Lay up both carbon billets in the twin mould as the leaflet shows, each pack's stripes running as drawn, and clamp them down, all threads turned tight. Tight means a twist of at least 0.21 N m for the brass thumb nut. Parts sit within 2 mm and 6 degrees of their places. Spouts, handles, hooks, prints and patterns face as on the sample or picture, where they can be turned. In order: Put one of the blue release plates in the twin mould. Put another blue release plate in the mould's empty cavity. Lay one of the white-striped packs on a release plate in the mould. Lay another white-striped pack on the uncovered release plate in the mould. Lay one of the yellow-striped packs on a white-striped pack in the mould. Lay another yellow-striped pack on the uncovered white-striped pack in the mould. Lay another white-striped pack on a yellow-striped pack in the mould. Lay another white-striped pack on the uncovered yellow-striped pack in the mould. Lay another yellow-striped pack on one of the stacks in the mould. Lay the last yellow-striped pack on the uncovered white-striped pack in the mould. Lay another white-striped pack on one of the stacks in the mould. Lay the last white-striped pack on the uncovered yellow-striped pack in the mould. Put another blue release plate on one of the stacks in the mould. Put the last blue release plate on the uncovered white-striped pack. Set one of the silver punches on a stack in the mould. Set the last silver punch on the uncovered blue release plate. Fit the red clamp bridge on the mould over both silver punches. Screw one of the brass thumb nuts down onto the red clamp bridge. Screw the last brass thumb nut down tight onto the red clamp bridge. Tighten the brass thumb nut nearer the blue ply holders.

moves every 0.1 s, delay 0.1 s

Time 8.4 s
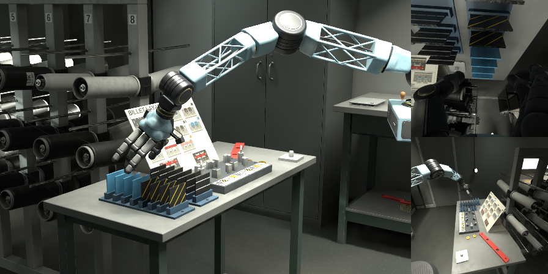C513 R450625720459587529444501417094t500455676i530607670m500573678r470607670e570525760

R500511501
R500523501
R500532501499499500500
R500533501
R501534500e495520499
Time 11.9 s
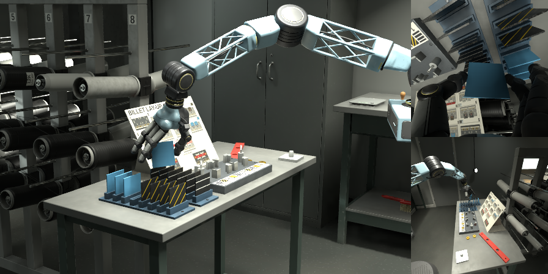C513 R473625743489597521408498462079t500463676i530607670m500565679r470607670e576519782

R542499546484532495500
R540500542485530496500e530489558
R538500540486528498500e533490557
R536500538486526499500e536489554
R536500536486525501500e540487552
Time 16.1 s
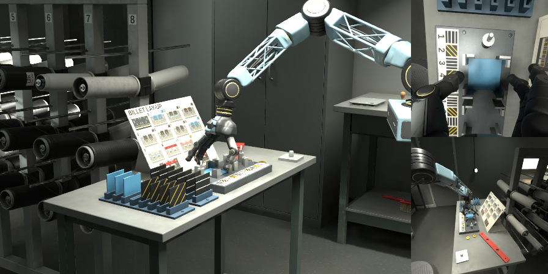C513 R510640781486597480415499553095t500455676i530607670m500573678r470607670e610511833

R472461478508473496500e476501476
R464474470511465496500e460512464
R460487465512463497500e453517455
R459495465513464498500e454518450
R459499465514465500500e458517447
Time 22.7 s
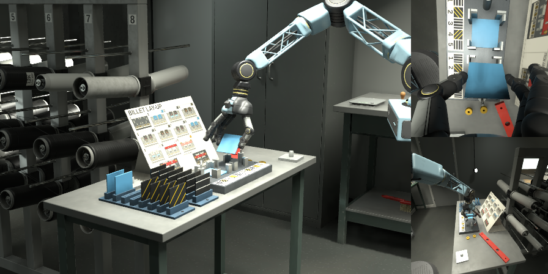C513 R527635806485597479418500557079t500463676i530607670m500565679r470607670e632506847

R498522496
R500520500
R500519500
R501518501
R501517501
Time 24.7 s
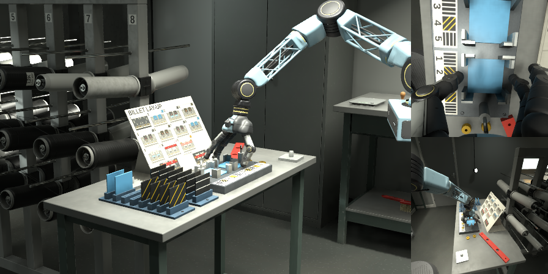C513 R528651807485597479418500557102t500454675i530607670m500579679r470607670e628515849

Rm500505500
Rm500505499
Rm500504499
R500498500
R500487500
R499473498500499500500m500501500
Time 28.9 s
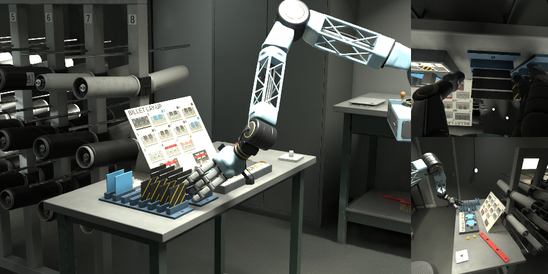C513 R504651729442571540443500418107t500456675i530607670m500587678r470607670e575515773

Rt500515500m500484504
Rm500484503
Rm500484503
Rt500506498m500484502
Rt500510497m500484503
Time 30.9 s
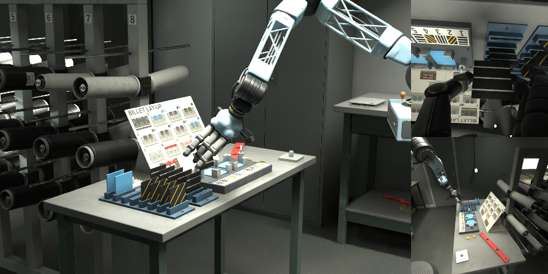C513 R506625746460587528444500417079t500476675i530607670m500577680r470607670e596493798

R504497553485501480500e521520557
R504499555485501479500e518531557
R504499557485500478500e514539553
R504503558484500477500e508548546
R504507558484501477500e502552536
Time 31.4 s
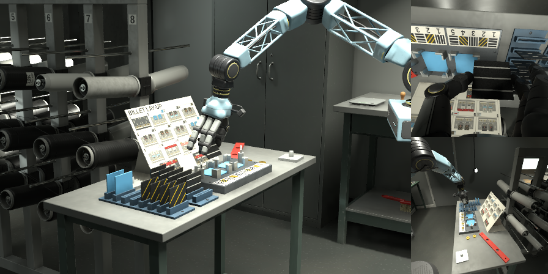C513 R509624774495600504444500417079t500476675i530607670m500577680r470607670e604508825

R504515545487501483500
R503520527493500489500
R502516511497500495500
hold
hold
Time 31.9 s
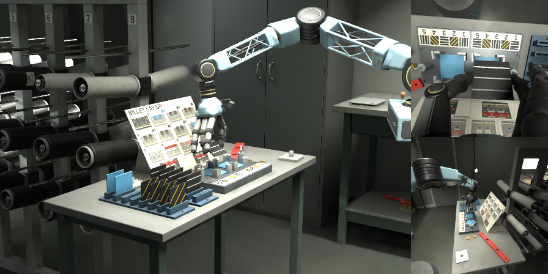C513 R510631790517598488444499417079t500476675i530607670m500577680r470607670e603523832

hold
R501510499501500499500
R503520499
R504525498501501499500
R503524499501501500500e497513502
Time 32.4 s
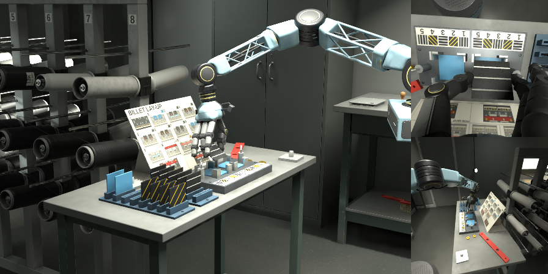C513 R511636789518598489444501417079t500476675i530607670m500577680r470607670e601526831

R502521500
R501519500
R500517500
R499516500
R498514502
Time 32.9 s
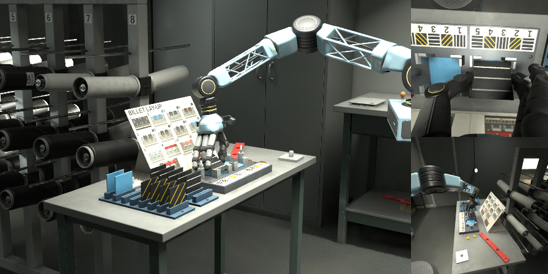C513 R512647789518598489443501418079t500476675i530607670m500577680r470607670e599531831

R498511502
R498506501
hold
hold
hold
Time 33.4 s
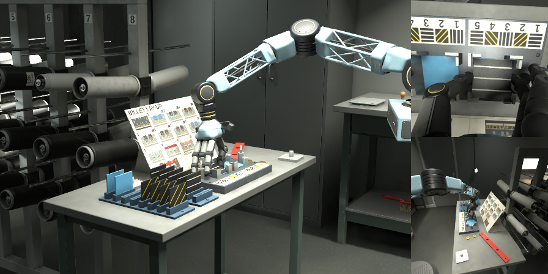C513 R511651790518598489443501418079t500476675i530607670m500578680r470607670e599533831

Rt500490500m500502501
Rt500485499m500501501
hold
Rt500494500m500503500
Rt500503500m500505499
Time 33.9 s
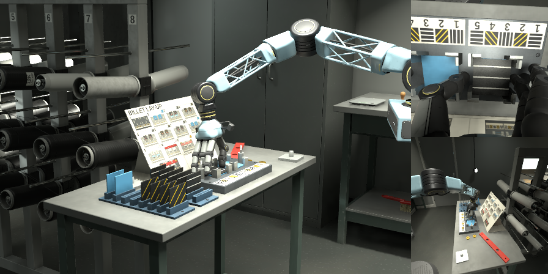C513 R511651790518598489443501418093t500463675i530607670m500579681r470607670e599533831

Rt500506501
Rm500502499
Rm500501499
Rm500501498
Rt500501500
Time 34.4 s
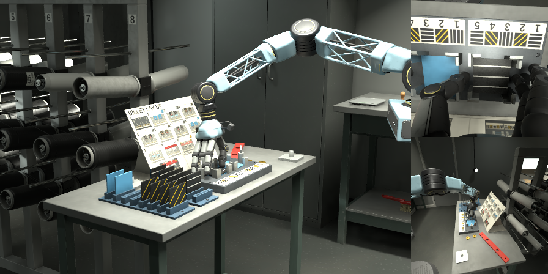C513 R511651790518598489443501418092t500468676i530607670m500584679r470607670e599533831

Rm500501499
hold
R500498500
R500487500e502495501
R500472500e506486502
R500457498501500502500e509473500
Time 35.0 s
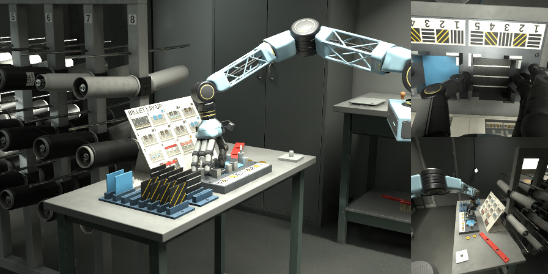C513 R511647790518598489443501418092t500469676i530607670m500584678r470607670e600530831

R500449494503500504500e512465499
R497453482508500511500e515458496
R494463471513500518500e512450486
R492478461516500523500e505447473
R491490458517499524500e497450461
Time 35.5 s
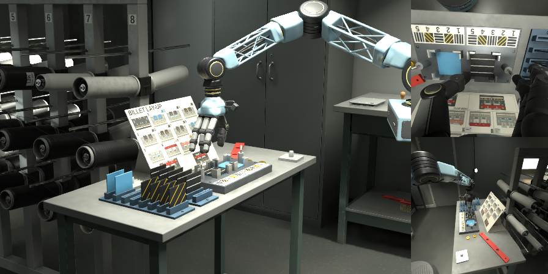C513 R509625781498600503443501418093t500469676i530607670m500585678r470607670e605507825

R491499457516499523500e490460455
R490503458514499522500e484471452
R490504457513499520500e479483452
R489505457512499518500e475494453
R487507454511499517500e471505453
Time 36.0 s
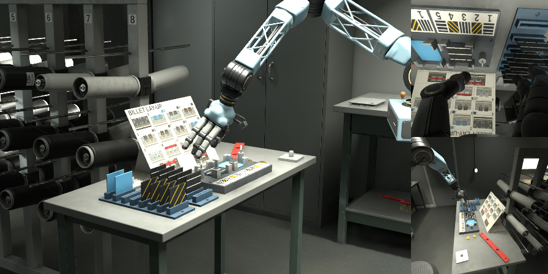C513 R502625757458586530443501418092t500469676i530607670m500585678r470607670e596494801

R486511451510499516500e468515453
R487523454508499513500e465528456
R488536461506500509500e465538462
R492543474504500505500e470541472
R496544487e478538483
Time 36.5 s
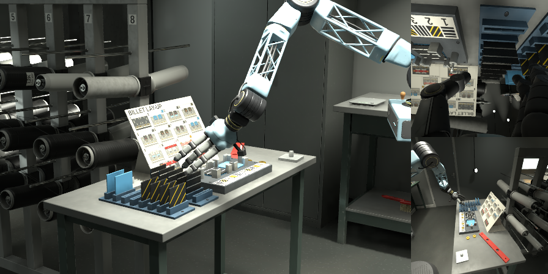C513 R496636737443572539444500417092t500469676i530607670m500585678r470607670e580508781

R499538497501499501500e485531492
R499529500e490523497
R500517500
hold
hold
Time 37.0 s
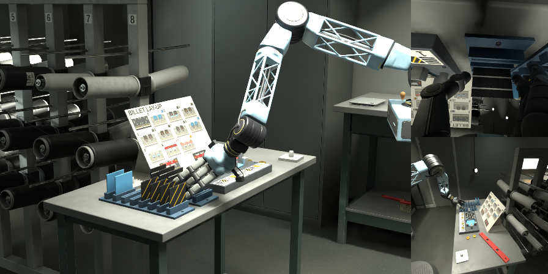C513 R496651735442571540444500417092t500469676i530607670m500585678r470607670e575518778

hold
Rt500504500m500497500
Rm500488503
Rm500484504
Rt500502500m500484503
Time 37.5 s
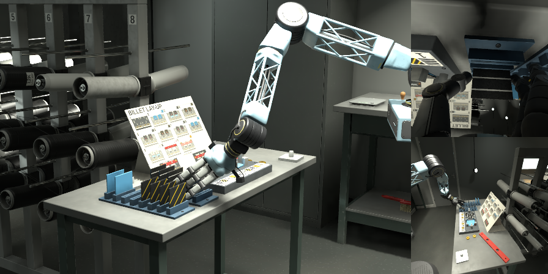C513 R496651735442571539444500417082t500471676i530607670m500576680r470607670e575518778

Rt500503500m500484503
Rt500506499m500484502
Rt500508498m500484502
Rt500510498
Rt500512497
Rt500513496
R500500501
hold
R500498500
R500487500
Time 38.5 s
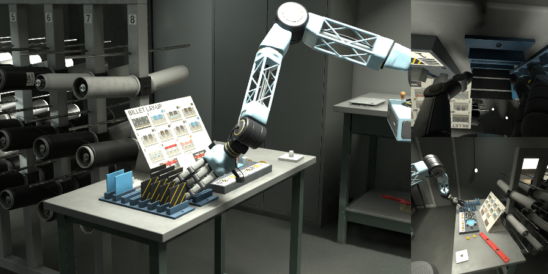C513 R496651735442571539444500417079t500474676i530607670m500576680r470607670e575518779

R501473501
R503458504499501499500e515469508
R505451510497503497500e521464515
R510455524494507492500e528462526
R517464538490511487500e531467536
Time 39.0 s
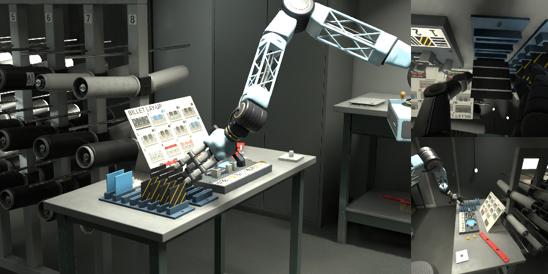C513 R497633738445574539442500419079t500474676i530607670m500576680r470607670e584502785

R521477548487516484500e530479544
R523489553484521484500e527492548
R524497554482525485500e526502551
R524498554481528486500e527508552
R524498553480531488500e528511552
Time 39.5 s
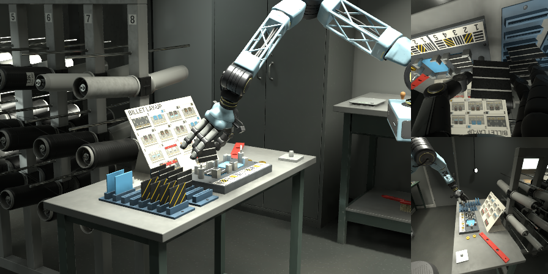C513 R509625763479593529418499443079t500474676i530607670m500576680r470607670e599497809

R523498551480533491500e531512551
R522499549480534494500e534511549
R521500546481535496500e537511547
R520500543482535499500e541509544
R520502541483535501500e544507541
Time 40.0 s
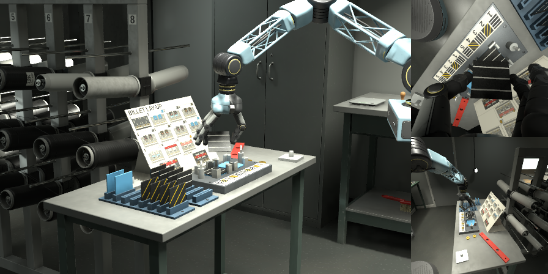C513 R521624788499600500400499500079t500474676i530607670m500576680r470607670e618502834

R520506539484535504500e547506538
R519510536486534505500e545505533
R514516526490526504500
R508517514494515503500
R503512505497506502500
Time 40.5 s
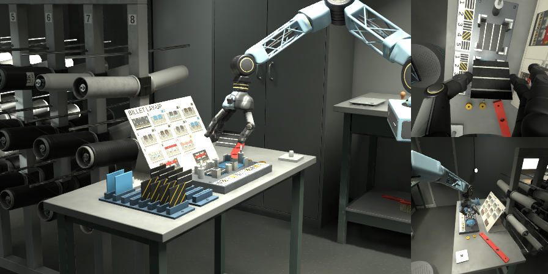C513 R530629805487597479415500553079t500474676i530607670m500576680r470607670e636505848

hold
R500500501500500500500
hold
R499502499
R500509499
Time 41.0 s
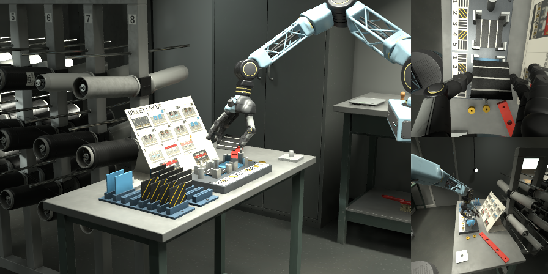C513 R530631806486597478417500556079t500474676i530607670m500576680r470607670e636506849

R499518498
R499524498501500500500e490513501
R499524498
R500521499
R500519500
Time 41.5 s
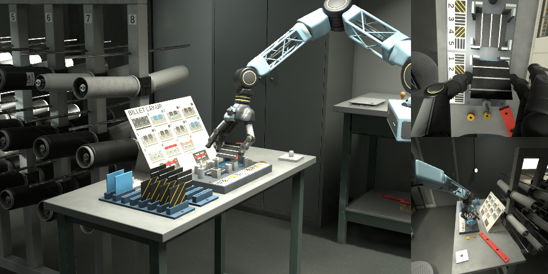C513 R529642805486597479417500556079t500474676i530607670m500576680r470607670e632512849

R500517500
R500516501
R501514501
R501512502e499509504
R501507501e500507503
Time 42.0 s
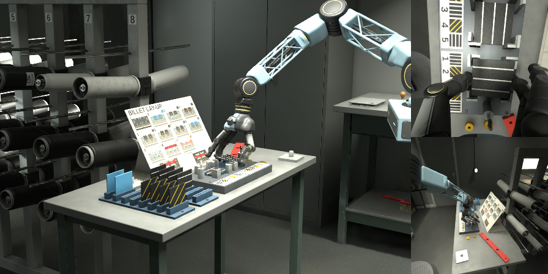C513 R530650805486597479417500556076t500474676i530607670m500574680r470607670e630516850

Re500503501
hold
hold
R500500501t500492500m500502501
Rt500487500m500499502
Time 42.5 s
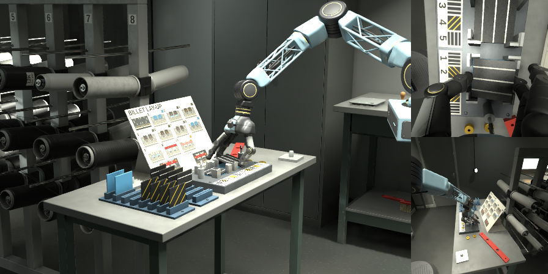C513 R530651805486597479417500556075t500474676i530607670m500573680r470607670e630517850

Rt500485499m500497502
Rt500491499m500498502
Rt500501500m500500501
Rt500506500m500503500
Rt500507501m500508499
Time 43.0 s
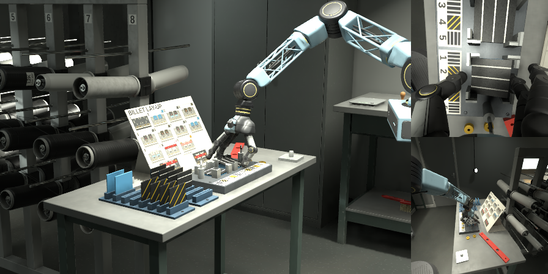C513 R530651806485597479417499556088t500464675i530607670m500574682r470607670e630516850

Rm500511497
Rm500512496
Rt500501500m500506497
hold
Rt500499500
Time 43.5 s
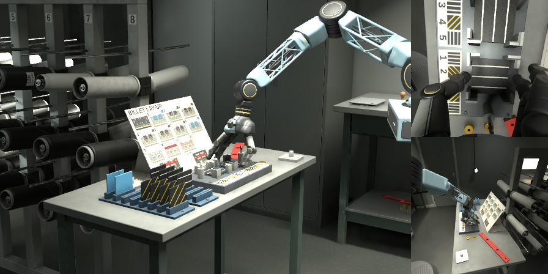C513 R530651806486597479417500556095t500468676i530607670m500587678r470607670e630517850

R500498500
R500487500t500499500
R499473498500499500500
R497459492502494499500
R493454483504489497500e495478486
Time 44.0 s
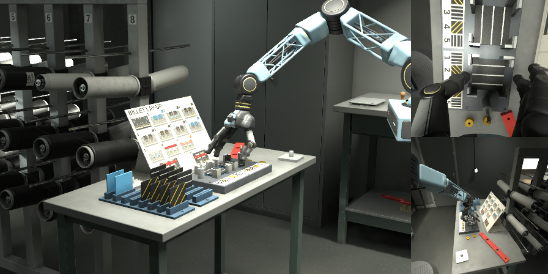C513 R529641805486597480415499553096t500467676i530607670m500587678r470607670e632510848

R485460469507480496500e478484478
R480472458510473495500e462490469
R477485452513470495500e453494462
R478494451514470497500e452497458
R479498451514472498500e455497456
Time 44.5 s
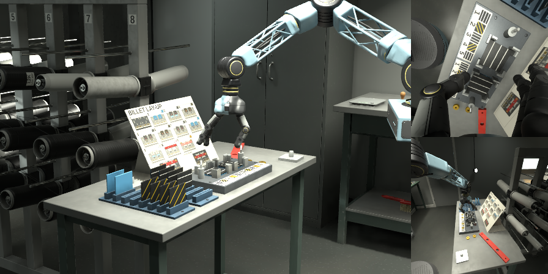C513 R520628784499600495400500510096t500467676i530607670m500587678r470607670e614505832

R479498451514473500500e459496454
R478498449514473502500e463495452
R479498448514474503500e466495450
R478498447514475505500e468495448
R477498445514476507500e471495447
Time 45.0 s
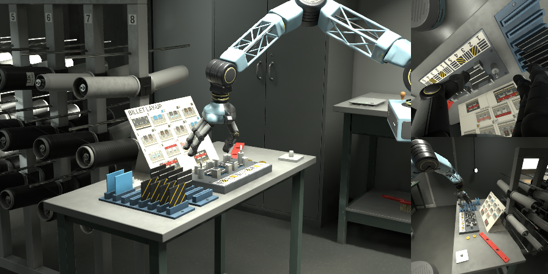C513 R507627755490597521409500458096t500467676i530607670m500587678r470607670e594503807

R477499444515477508500e474497446
R477499442514478509500e476498445
R476499441513480511500e479500445
R475498441513482512500e481502445
R476499441512484513500e482506444
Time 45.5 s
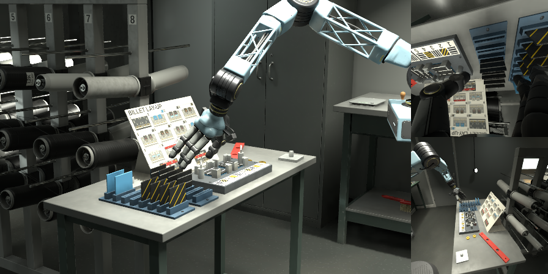C513 R496626728466587535428500430096t500467676i530607670m500587678r470607670e582503778

R476501441511485513500e484509444
R478509445510488513500e484517447
R480517453508491512500e484524452
R486523469505494509500e487524466
R493524485503497505500
